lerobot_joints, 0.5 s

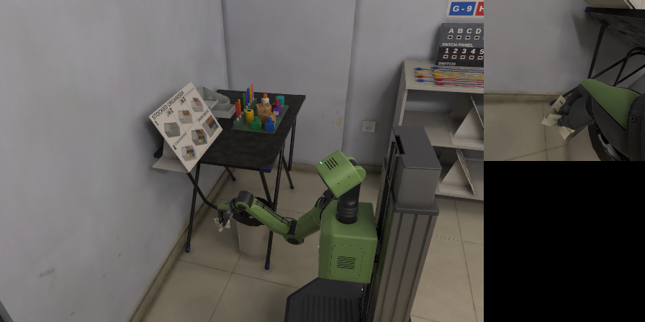R joints 25 20 113 -99 41, 569 -304 459, 17 6 -98, 76 -64 9, 0, tips 14 39 125, 23 48 125, 6 49 126, -10 43 56. Torso joints 187. Base. Camera 151 976 1628, 20 -83 -53, -98 -19 -6
{"j1.pos": 25.0, "j2.pos": 20.4, "j3.pos": 112.6, "j4.pos": -99.4, "j5.pos": 40.6, "grip.pos": 0, "thumb_x.pos": 14.3, "thumb_y.pos": 38.5, "thumb_z.pos": 125.3, "index_x.pos": 23.0, "index_y.pos": 47.9, "index_z.pos": 124.9, "middle_x.pos": 5.7, "middle_y.pos": 49.0, "middle_z.pos": 126.2, "ring_x.pos": -10.4, "ring_y.pos": 42.8, "ring_z.pos": 55.6, "t1.pos": 186.8, "forward.pos": 0.0, "left.pos": 0.0, "turn_left.pos": 0.0}

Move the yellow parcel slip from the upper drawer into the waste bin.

{"j1.pos": 25.5, "j2.pos": 20.5, "j3.pos": 112.7, "j4.pos": -100.0, "j5.pos": 40.5, "grip.pos": 0, "thumb_x.pos": 17.3, "thumb_y.pos": 64.1, "thumb_z.pos": 114.8, "index_x.pos": 20.4, "index_y.pos": 37.9, "index_z.pos": 120.3, "middle_x.pos": 4.7, "middle_y.pos": 37.8, "middle_z.pos": 119.7, "ring_x.pos": -10.3, "ring_y.pos": 42.0, "ring_z.pos": 56.2, "t1.pos": 134.6, "forward.pos": 0.0, "left.pos": 0.0, "turn_left.pos": 0.0}
